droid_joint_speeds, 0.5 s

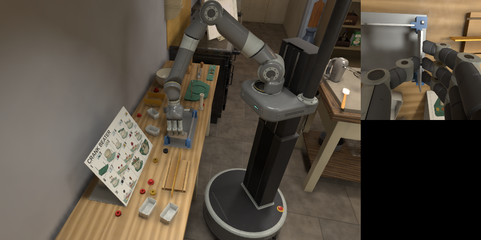R joints 36 47 16 114 -17 31 -84, 488 -134 108, -5 17 -98, 51 85 12, 0, tips 0 -12 175, 30 8 178, 0 9 178, -30 9 178. Torso joints 931. Base. Camera 847 910 1036, -27 -75 -61, -94 33 1

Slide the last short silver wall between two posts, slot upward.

[-0.02, 0.06, -0.03, -0.09, 0.04, 0.13, -0.10, 1.00, 0.000, 0.000, 0.000, 0.000, 0.000, 0.000, 0.000, 0.000, 0.000, 0.000, 0.000, 0.000, -0.001, 0.000, 0.000, 0.000]
